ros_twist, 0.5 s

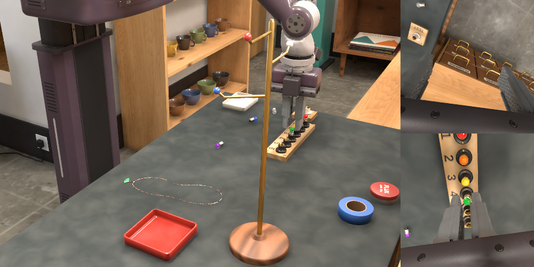R 611 -133 56, 1 0 -100, 99 12 1, 15. L 528 150 202, 0 -1 -100, -28 96 -1, 94. Camera 945 -1073 526, -46 76 -45, 86 51 -1

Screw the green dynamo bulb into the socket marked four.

right_twist: {linear: {x: 0.000, y: 0.000, z: -0.001}, angular: {x: -0.02, y: 0.00, z: 2.24}}
right_gripper: {position: 0.015}
left_twist: {linear: {x: 0.000, y: 0.000, z: 0.000}, angular: {x: 0.00, y: 0.00, z: 0.00}}
left_gripper: {position: 0.094}
